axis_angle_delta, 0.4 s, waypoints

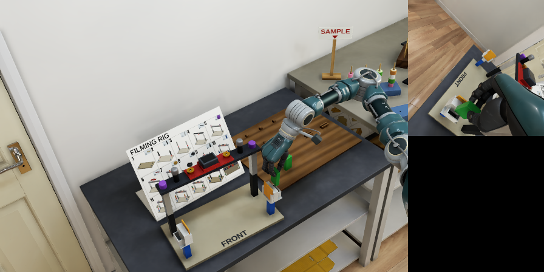R 426 -322 994, 3 -9 -100, 91 42 -1, 10, tips 15 32 124, 24 59 125, 5 56 125, -10 43 56, -22 42 51. Base. Camera 713 740 2085, -4 -77 -64, -98 15 -11

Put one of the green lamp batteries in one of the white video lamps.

position: -0.3 0.1 -0.4; rotation: 0.26 0.61 0.75 2.7; gripper: 0.0; thumb: -0.1 1.7 -0.6; index: -0.1 -0.5 -0.2; middle: 0.0 -1.1 -0.6; ring: 0.0 0.0 0.0; little: 0.1 0.0 0.1
